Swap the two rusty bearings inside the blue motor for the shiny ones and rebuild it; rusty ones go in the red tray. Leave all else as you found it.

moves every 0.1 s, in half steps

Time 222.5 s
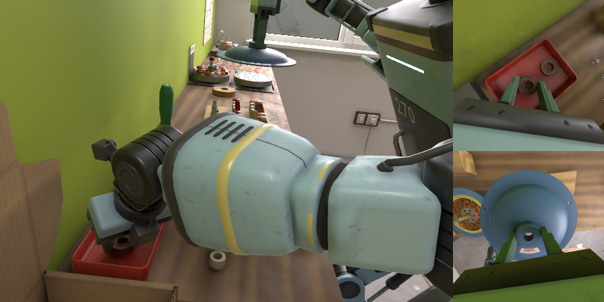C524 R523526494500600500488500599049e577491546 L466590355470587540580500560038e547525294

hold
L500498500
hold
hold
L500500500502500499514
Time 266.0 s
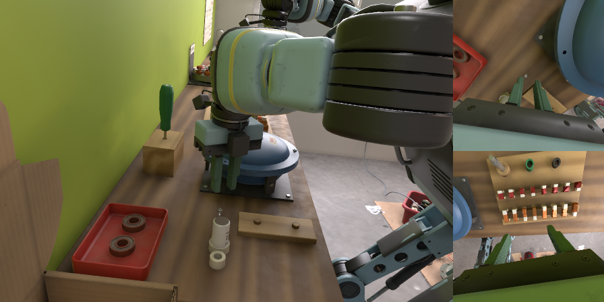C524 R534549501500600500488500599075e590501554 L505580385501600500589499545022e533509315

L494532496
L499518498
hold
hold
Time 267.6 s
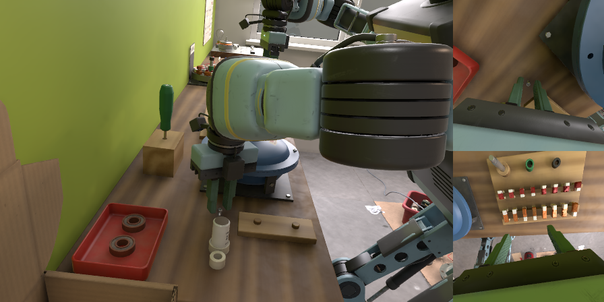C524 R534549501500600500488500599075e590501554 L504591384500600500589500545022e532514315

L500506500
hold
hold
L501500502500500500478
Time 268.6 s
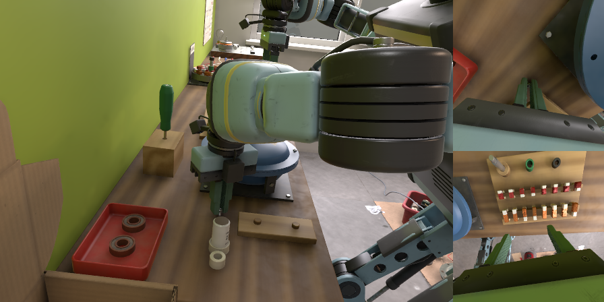C524 R534549501500600500488500599075e590501554 L504592384500600500589500545008e532514315

L500492500
L499476504
L501458508
L503434514
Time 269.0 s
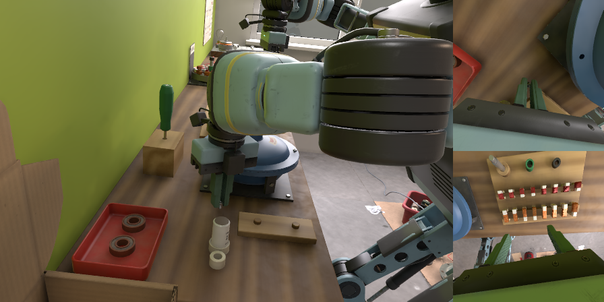C524 R534549501500600500488500599075e590501554 L504588384500600500589500545008e532512315

L504418520500498500500
L502414525500488500500e498454513
L503422527500472500500e497456516
L502446525499448498500e498464520
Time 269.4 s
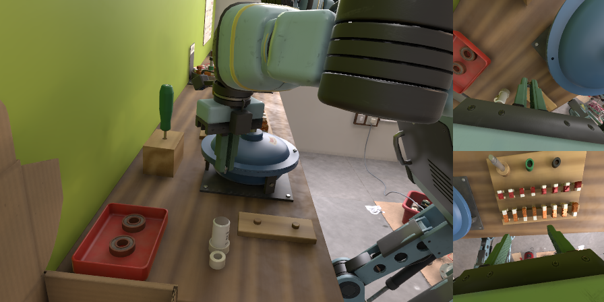C524 R534549501500600500488500599075e589501554 L505569390500600500584500554008e532503318

L502468525502426499500
L502488525502408499500
L502494525502398499500
L502500525499394498500
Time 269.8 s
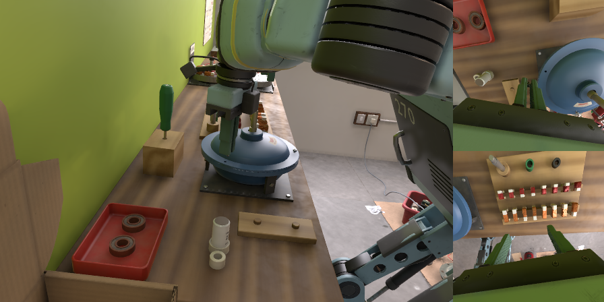C524 R534549501500600500488500599075e589501554 L505565394500600500544500590008e531499322

L502500525499394498500e495486523
L502500525502392499500e496478527
L502500525502394499500
L503502522501400497500
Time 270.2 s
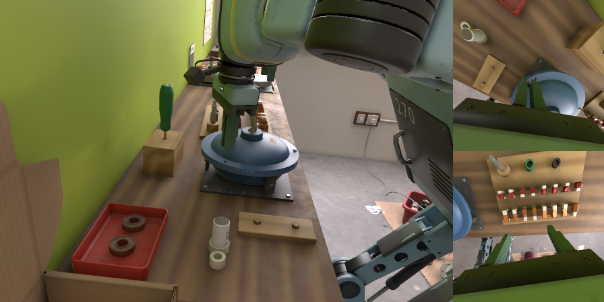C524 R534549501500600500488500599075e589501554 L506565400500600500459500591008e530496328

L503504520501410497500
L501508515500432500500
L501512510500454500500
L499512504500476500500
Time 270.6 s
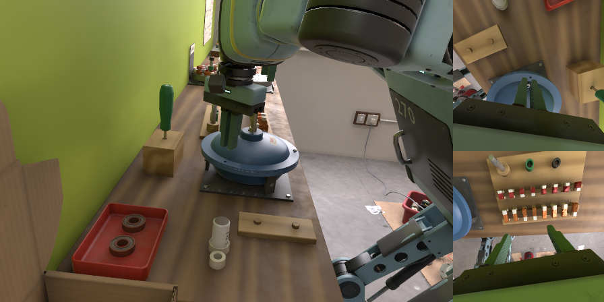C524 R534549501500600500488500599075e589501554 L506566404500600500418500558008e529495331

L500508500
L500504500
L500502500500500500500
hold
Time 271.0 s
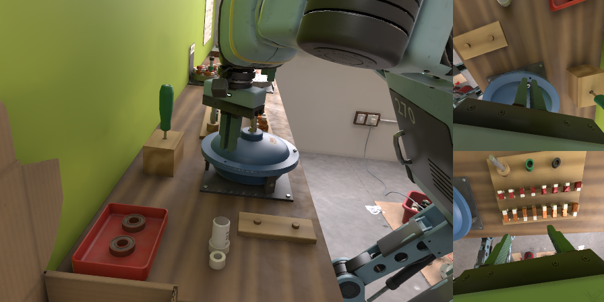C524 R534549501500600500488500599075e589501554 L506568404500600500416500555008e529496332

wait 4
L499502503
L499504503
L497510503
L495514504
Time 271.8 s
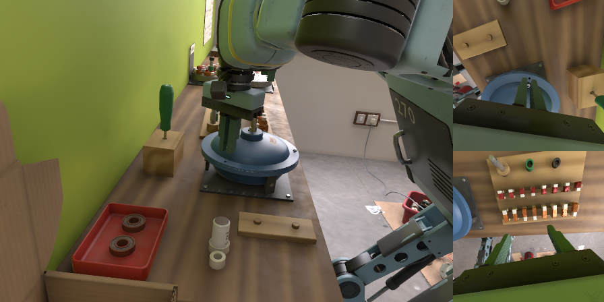C524 R534549501500600500488500599075e589501554 L506569404500600500416500555008e529496332

L497518503
L498520501
L498520501
L500516500
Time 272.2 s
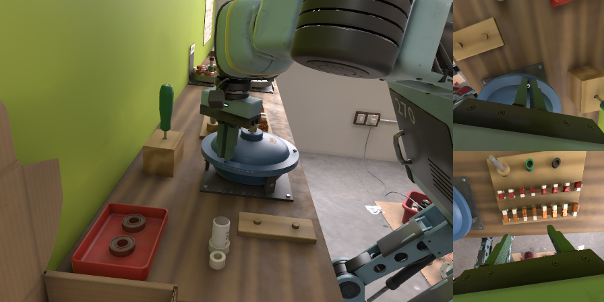C524 R534549501500600500488500599075e589501554 L505573405500600500416500555008e528499333

L500510500
L500506500
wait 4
L500500500
L499502498
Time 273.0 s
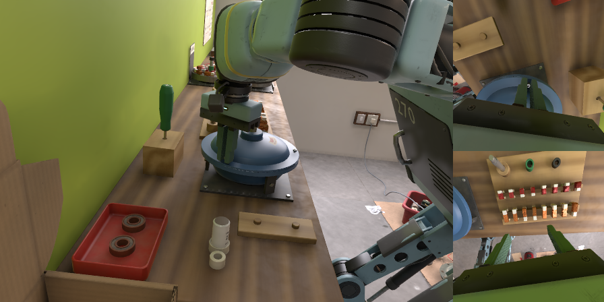C524 R534549501500600500488500599075e589501554 L505574405500600500416500555008e528499333

L499504498
L500506500
L500504500
hold
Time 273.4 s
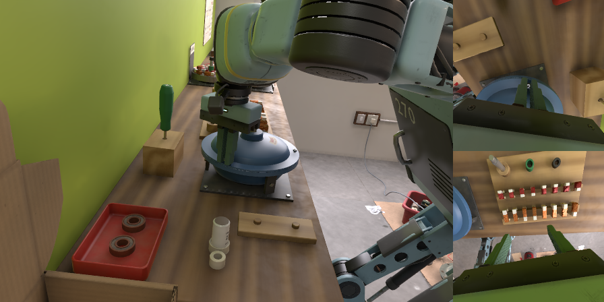C524 R534549501500600500488500599075e589501554 L505575404500600500416500555008e528500333

hold
R497486499 L498500501500500500514
R494470494
R487446487
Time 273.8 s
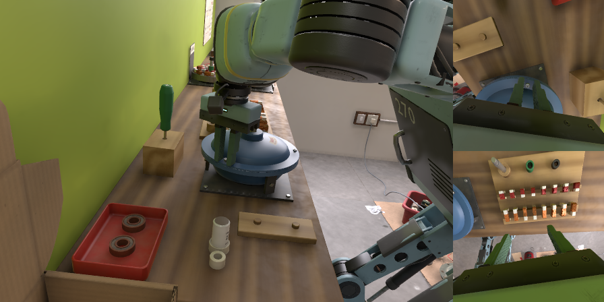C524 R534547501500600500488500599075e589500554 L505575404500600500416500555019e528500333

R483428482500498500485
R473426469500490500500 L502500499
R459438455500480500500
R445462438500466500500 L500496500
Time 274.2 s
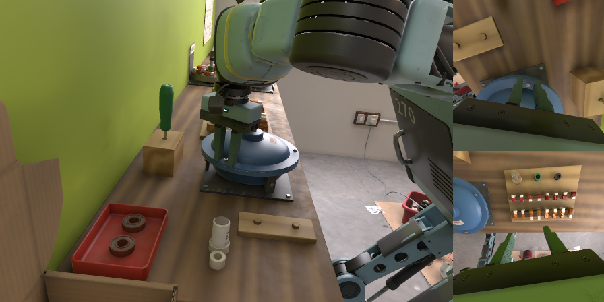C524 R528531495500600500481500598060e580492548 L505575404500600500417500555022e528500333

R435482425500456500500e425460441 L499490498
R430496418500452500500 L503474495
R427498415501450502500 L504454488
R426502413499448503500 L508432480e517458475
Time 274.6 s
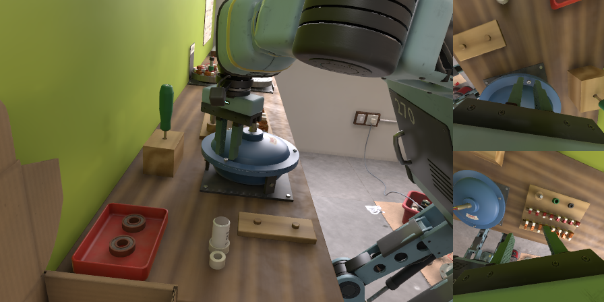C524 R513529478500600500449500586060e563486534 L506570403500600500417500555022e529497331

R425502416498448501500 L511418471
R425500416500448500500 L514408468
R425500416501448502500 L515406463500500500500
R425500416499448503500 L516410461
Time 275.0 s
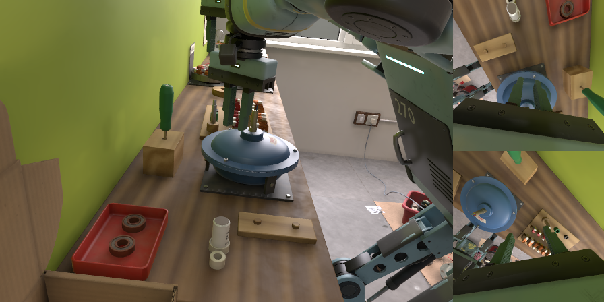C524 R499529462501600500423501564060e548486515 L508553398500600500416500555022e534487324

R425502416499448503500 L519416456
R425502416501450502500 L521432444
R426504417501452502500 L526450432
R433512426501458502500 L531472418e547494427
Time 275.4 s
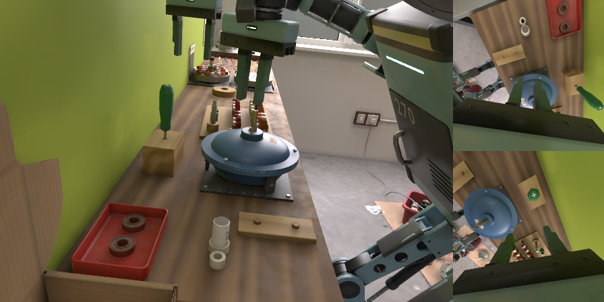C524 R481529441501600500403501526060e537488491 L513536385500600500416500555022e541482313

R442522435501468502500 L536484408e557502418
R457530453501480502500 L539490402
R471530472499490503500 L537492403
R484522489 L534492413
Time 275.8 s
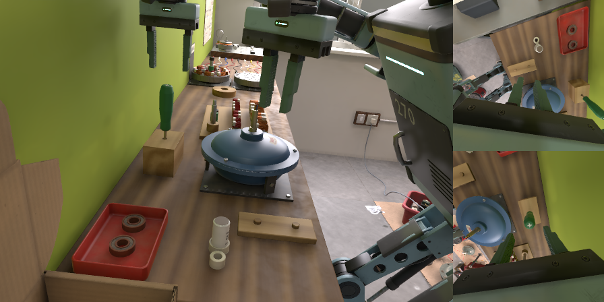C524 R471535430501600500400501509060e534494472 L520533364500600501416500555022e554485295

R493512498 L529494423
L523496444
L515498463
L507498483
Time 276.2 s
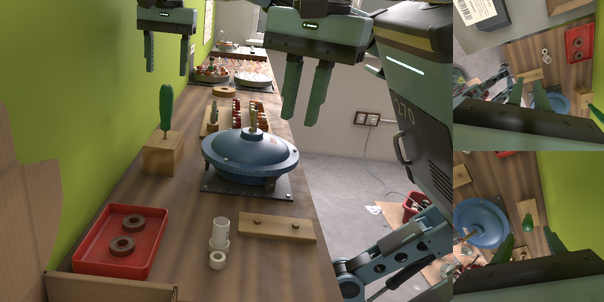C524 R471536430500600500400500509060e534495471 L525532351500600501416500555022e563490285

hold
hold
hold
R502512499500500500495
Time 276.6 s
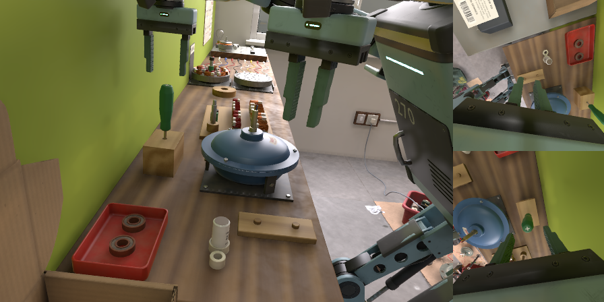C524 R470536430500600500400500509060e534495471 L526532351500600500416500555022e564490284

R503526501
R503546501
R503560501
R503572501502502499500
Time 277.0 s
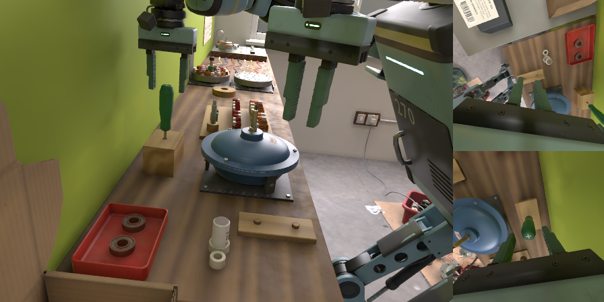C524 R471545430500600500400500509055e533499475 L526532351500600500416500555022e564490284

R500568500e496524512
R502556499500500500500
R500538500
R500524500
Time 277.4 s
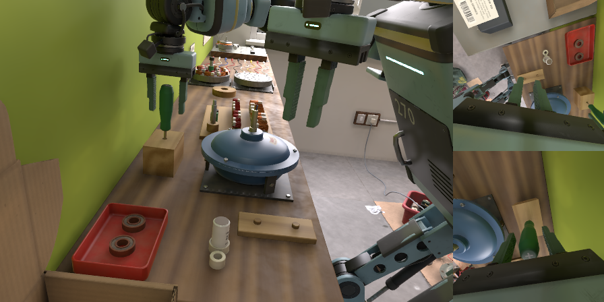C524 R471558430500600500400500510055e532503477 L526532351500600500416500555022e564490284

R498512501
hold
hold
R500498500500500500460
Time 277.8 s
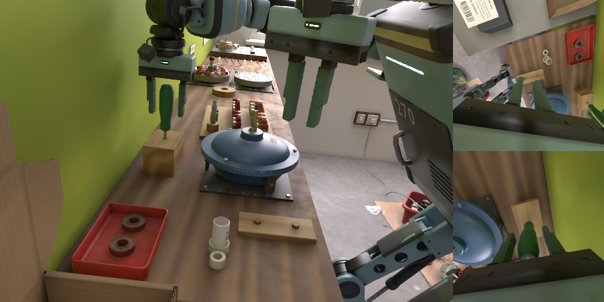C524 R471559430500600500400500510054e532504477 L526532351500600500416500555022e564490285

R500500500500500500460
R500500500500500500460
R500500500500500500466
hold
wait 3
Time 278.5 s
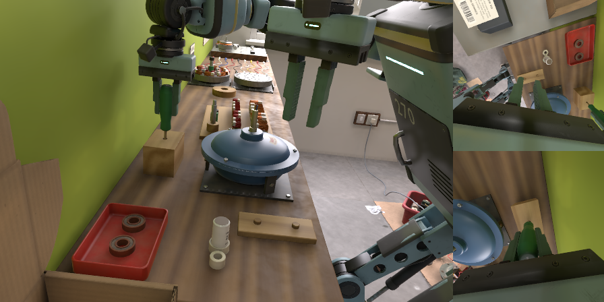C524 R471559430500600500400500510027e532504477 L526532351500600500416500555022e564490285

R502488499
R502474499
R500452500
R500434500
